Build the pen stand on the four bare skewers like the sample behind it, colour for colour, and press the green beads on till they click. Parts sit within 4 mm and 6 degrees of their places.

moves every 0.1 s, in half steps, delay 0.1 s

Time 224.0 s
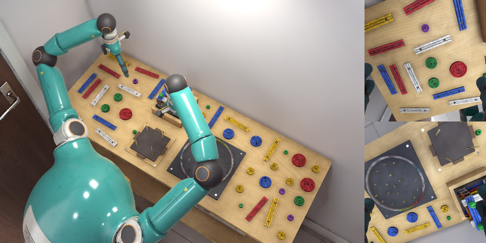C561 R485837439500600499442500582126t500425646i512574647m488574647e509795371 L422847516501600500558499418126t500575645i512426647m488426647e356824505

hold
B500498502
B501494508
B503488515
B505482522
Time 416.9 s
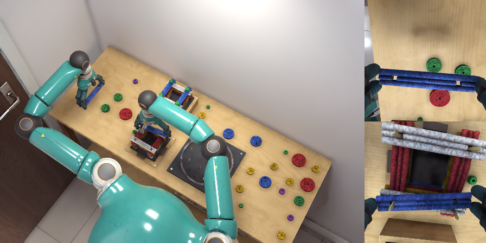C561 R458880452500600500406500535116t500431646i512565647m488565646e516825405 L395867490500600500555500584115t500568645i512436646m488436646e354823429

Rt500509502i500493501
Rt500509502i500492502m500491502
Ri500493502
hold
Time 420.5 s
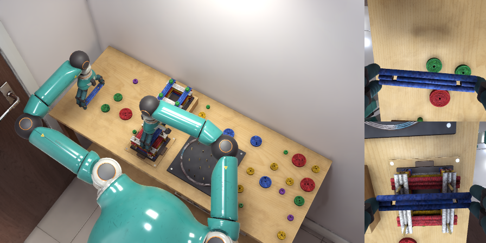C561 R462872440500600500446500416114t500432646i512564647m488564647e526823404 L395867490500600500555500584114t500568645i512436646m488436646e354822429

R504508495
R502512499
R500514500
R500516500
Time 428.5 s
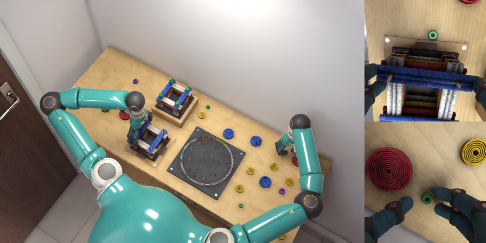C561 R596896433500600500400500492022t500478645i512518646m488518646e593839358 L447878452500600500551500586111t500566646i512435646m488441647e372822451

Rt500499501i500503501m500503501
R500502500t500498501
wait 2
Rt500505500i500495500m500495500 Lt500496501i500508502
Lt500501500i500500501
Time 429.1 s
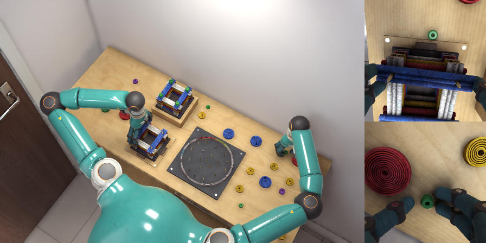C561 R596897433500600500400500492024t500479645i512520647m488520647e593839358 L447878452500600500551500586111t500566646i512434646m488441647e372822451

Rt500505500i500495500m500495500 Lt500501500i500499500m500498500
Rt500505500i500495500m500495500 Lt500502500i500498500m500497500
Rt500505500i500495500m500495500 Lt500503500i500497500m500495500
Rt500505500i500495500m500495500 Lt500507500i500493500m500489500
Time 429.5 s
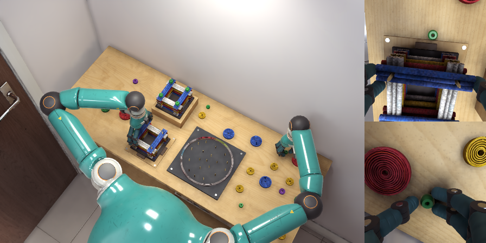C561 R596897433500600500400500491011t500485646i512514647m488513647e593839358 L447878452500600500550500586117t500569646i512431646m488438647e372822451

Rt500505500i500495500m500495500 Lt500507500m500488500
Rt500502499i500498499m500498499 Lt500504500
Rt500505497i500496498m500496498 Li500500501
Rt500508496i500494497m500494497
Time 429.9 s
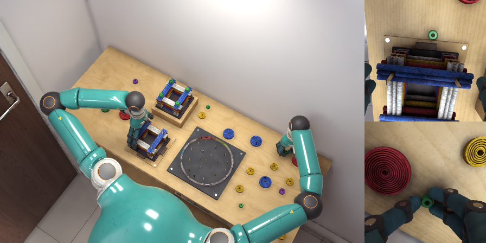C561 R596897433500600500400500491008t500487646i512512647m488512647e593839358 L447878452500600500550500586126t500575646i512425646m488426647e372822451

Rt500509496
Ri500493498m500494498 Li500501500
L500498500
Ri500493497 L500496500
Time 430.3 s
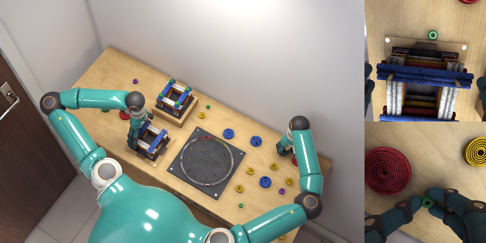C561 R596897433500600500400500491006t500488645i512512647m488511647e593839358 L447878452500600500551500586126t500575646i512426647m488426647e372822451

L500496500
L500494500
L500490500
L500486500
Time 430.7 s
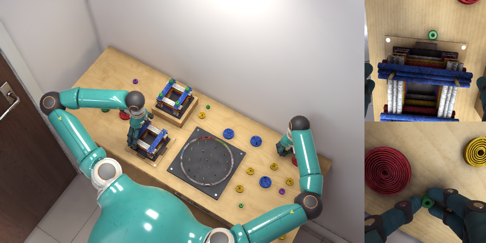C561 R596897433500600500400500491006t500488645i512511646m488511647e593839358 L447877452500600500551500586126t500575646i512426647m488426647e372822451

L495482507500498500500
L484482520500494500500
R500494500 L465488540500486500500
R500482500 L447496563500472500500
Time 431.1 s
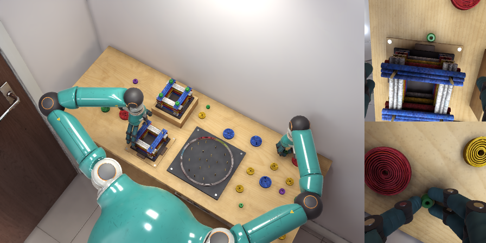C561 R596897433500600500400500491006t500488645i512511646m488511647e593839358 L443873456500600500546500589126t500575646i512426647m488426647e369822448

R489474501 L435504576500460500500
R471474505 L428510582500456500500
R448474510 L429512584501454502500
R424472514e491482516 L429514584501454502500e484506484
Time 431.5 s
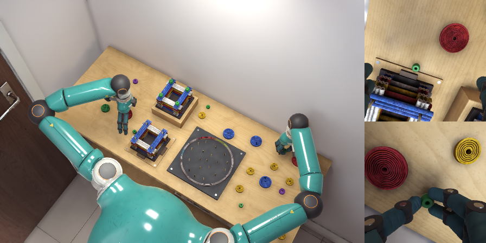C561 R591892433500600500400500492006t500488645i512511646m488511647e592837359 L430874471501600499519500598126t500575646i512426647m488426647e361821440

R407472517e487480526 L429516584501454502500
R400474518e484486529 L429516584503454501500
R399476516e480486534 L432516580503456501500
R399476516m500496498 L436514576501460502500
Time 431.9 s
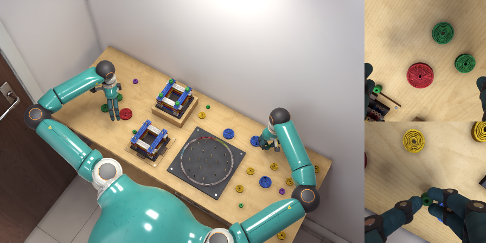C561 R568885437501600500400501492000t500494642i512506644m488507645e588833365 L412878492500600500480500598126t500575646i512426647m488426647e360823438

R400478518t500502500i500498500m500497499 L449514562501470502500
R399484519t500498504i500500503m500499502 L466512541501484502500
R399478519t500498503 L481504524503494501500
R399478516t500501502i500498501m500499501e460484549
